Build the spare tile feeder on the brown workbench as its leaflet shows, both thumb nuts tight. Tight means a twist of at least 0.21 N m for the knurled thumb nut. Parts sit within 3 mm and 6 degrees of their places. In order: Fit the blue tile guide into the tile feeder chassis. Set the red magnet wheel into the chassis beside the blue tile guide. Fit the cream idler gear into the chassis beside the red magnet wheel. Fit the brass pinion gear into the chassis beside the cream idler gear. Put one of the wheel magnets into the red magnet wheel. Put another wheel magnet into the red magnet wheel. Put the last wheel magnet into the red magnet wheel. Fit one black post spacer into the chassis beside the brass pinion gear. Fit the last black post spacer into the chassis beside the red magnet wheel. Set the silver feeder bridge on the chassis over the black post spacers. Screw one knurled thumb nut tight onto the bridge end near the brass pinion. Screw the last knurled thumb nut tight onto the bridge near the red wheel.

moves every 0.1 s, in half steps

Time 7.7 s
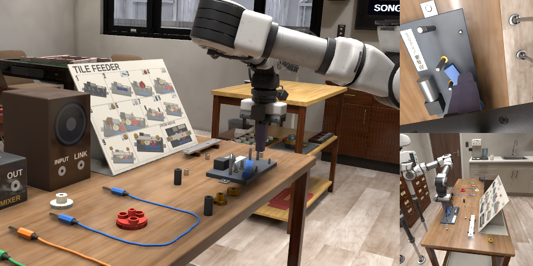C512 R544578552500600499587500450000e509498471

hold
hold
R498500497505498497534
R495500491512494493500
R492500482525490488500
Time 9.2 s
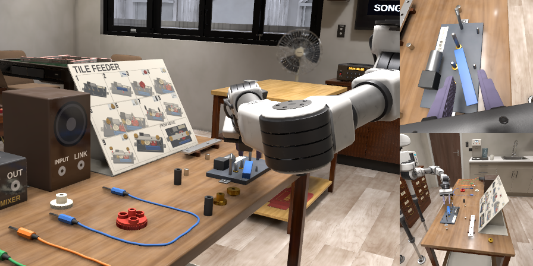C512 R536576537517567572597500477034e535534407

R486504476532490491500
R492516486520492496500
R495526496510496497500
R497520499
R499510498500500500500
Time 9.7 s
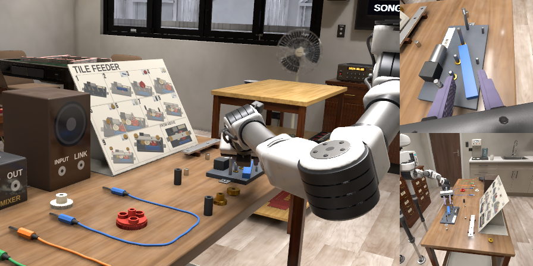C512 R534579535516556581598500481034e548546399

hold
hold
R501504502500498500500
R501510502500496500500
R501520502
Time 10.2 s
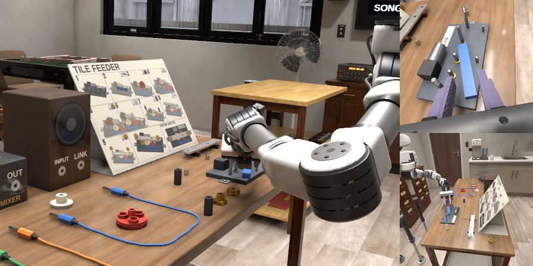C512 R534581535514556582599500483034e549546399

R501526502500498500500
R501530502500498500500
R501528502
R500522500
R500516500
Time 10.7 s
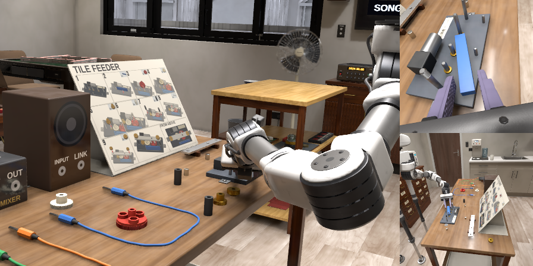C512 R534587535513556582599500484034e550549400

hold
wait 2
R499510498497500499466
hold
R499510498496500497500
hold
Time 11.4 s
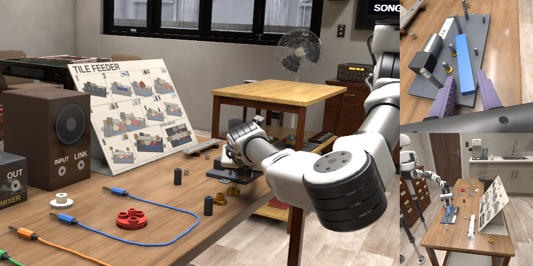C512 R534587535512555583599502484031e551549400

hold
R496510500
hold
hold
R491484500
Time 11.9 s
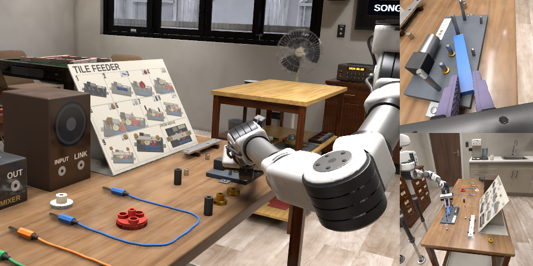C512 R535587535514555582599500483020e550549400

R491440500
R493376504497502502500
R494322506492504502500e446402509
R488332511481508503500e426386532
R478396519471514505500e416386558
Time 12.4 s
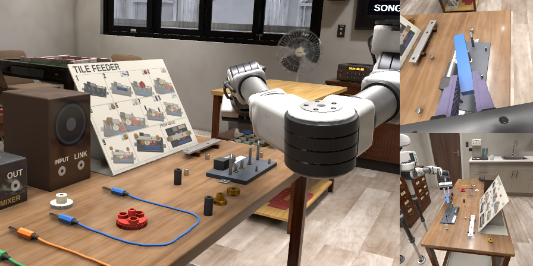C512 R532556536514563577598500481020e539529402

R469456526461520508500
R463486528454522512500
R459496529451524515500
R459500529451524518500
R459500529453524522500
